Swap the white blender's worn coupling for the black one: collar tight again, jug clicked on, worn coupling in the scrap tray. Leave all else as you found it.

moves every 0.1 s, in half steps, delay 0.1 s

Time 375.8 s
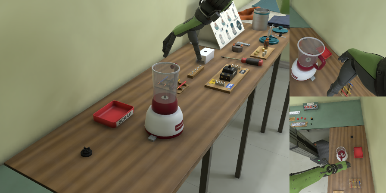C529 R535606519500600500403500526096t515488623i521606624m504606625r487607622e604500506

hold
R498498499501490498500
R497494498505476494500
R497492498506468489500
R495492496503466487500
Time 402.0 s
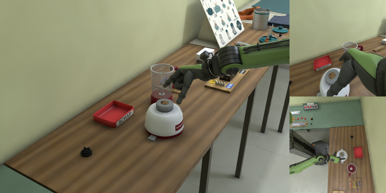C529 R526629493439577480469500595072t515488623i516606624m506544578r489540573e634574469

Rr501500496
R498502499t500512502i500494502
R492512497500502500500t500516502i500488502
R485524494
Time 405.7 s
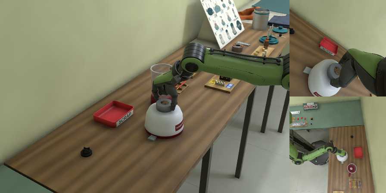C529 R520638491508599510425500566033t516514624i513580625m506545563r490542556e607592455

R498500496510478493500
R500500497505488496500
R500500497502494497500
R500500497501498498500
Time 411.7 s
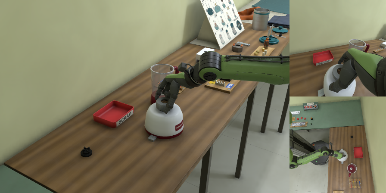C529 R518636490450585486471499596049t515503624i515590625m506544574r490540566e620589456

R519500508493498520500
R511500505496498512500
hold
hold
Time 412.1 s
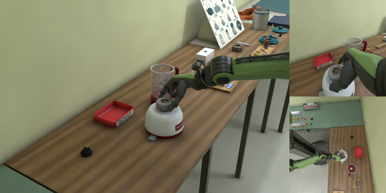C529 R521636491439577481471500596049t515503624i515590625m506544574r490540566e628584460

R500500500500500500500
hold
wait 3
R498502499t500507501i500495500
R497506498
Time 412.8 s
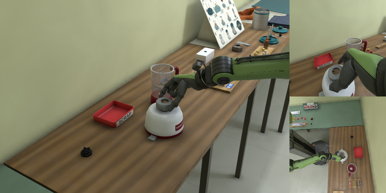C529 R521636491439577481471500596049t515503624i515590625m506544574r490540566e628583461

Rt500506500
Rt500503500i500495500
Rt500503500i500495500
Rt500504500
Ri499500500
Rt500499500i500499500
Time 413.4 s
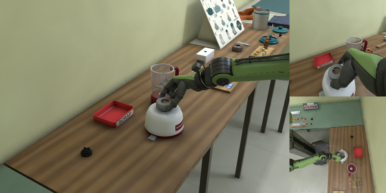C529 R521637491439577481471500596037t515511624i515583626m506544574r490540566e628584460

Rt501506500i501491500m500500499r500500499
R501498498t501513499i502483498m500500497r500500497
R501492498t501519498i501481497
R501480498m500500497r500500497
R501462498500502500500t501520497i501480497m500500497r500500497
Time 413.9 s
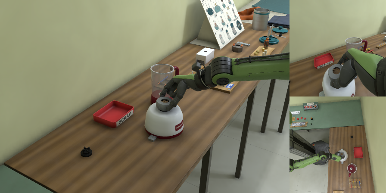C529 R520636491439577481470500596035t515512625i515580625m506544572r490540563e628584460

R500452490m500500497
R496468458500494500500m500500497r500500497
R493492421500486500500m500500497r500501497
R489512399500484500500
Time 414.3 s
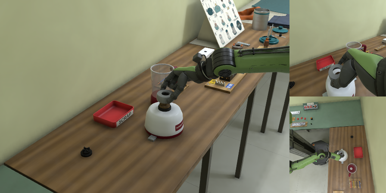C529 R520628488439577481470500595034t515512624i514580625m506544569r490540560e630581462

R489524391500482500500m500500497r500501497
R490536394500482500500
R492548401500484500500m500500497r500501498
R493564414500488500500
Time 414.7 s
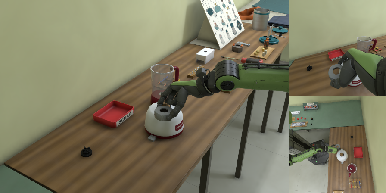C529 R518633465442577473458500591034t515512624i514580625m506544565r490542557e629591442

R495576428499490502500
R496578450m500501499r500501500
R499572470500496500500
R501556486
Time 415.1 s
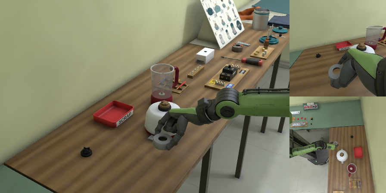C529 R517648450443576469451500587035t515512624i514580625m506544563r490543556e625595425

R501542496
R498528499
R500518500
hold
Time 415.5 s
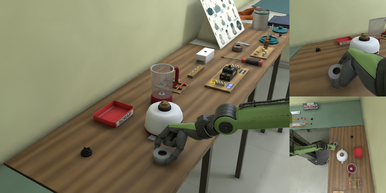C529 R516658449444576468451499587035t515512624i514580625m506545563r490543556e622596422

hold
Rt500519497i503480497
hold
Rt500515498i502485498
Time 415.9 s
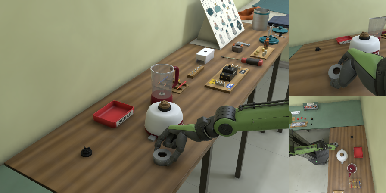C529 R517659449444576468451500587035t515512624i515580625m506545563r490543556e622596422

R500498500t500505500i499495500
R500496500t501499500i499501500
R500494500t501498500i499502500
R500490500t501497500i500503500
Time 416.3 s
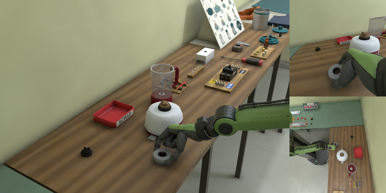C529 R517658449444577468451500587036t514512624i515581626m506545563r490543556e622596422

R500480500t500496500i500504500
R500472500t500491500i500509500m500499505r500498504
R500480500t500493500m500498507r500499505
Rm500499509r500499505
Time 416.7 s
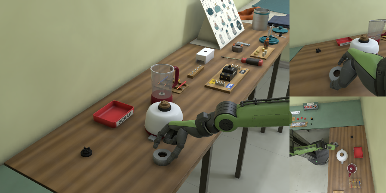C529 R517655449444577469451500587044t515507624i515586626m506544564r490543557e623596423

Rm500500506r500499506
Rm500501504
R498498499t500504500i501497500m500500503r500499504
R500488500t500512500i501489500m500500502
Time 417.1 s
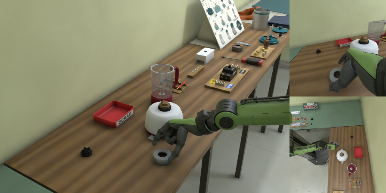C529 R517654449444577469451500587051t515502624i514592626m506543572r490541564e624596423

R503474502t500512500
R506454509500502500500t500511500i500489500
R508436516t500510500i500488500
R508422530500504500500t500509500i500488500
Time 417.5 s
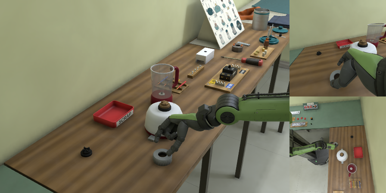C529 R517648450444576469451500587034t515513624i515581626m506543574r490540566e626595424

R510416544500506500500t500509500i500495500
R511424560502506501500t500504500i500495500
R515436572502508501500t500502499i500494499m500500499
R515456585502508501500t500502500i500497500m500501500
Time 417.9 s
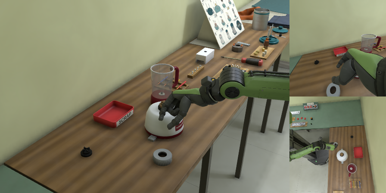C529 R519631459443577471454499589019t515523625i515571626m506543574r490540566e632591437

R515478592503508502500t500503499i500497499m500500499
R515498595503506502500t500507499i500495499m500500498r500500498
R513508591503506500500t499500500i500499500m500500501r500500501
R511512577503506500500t500503500i500496500m500500499r500500499
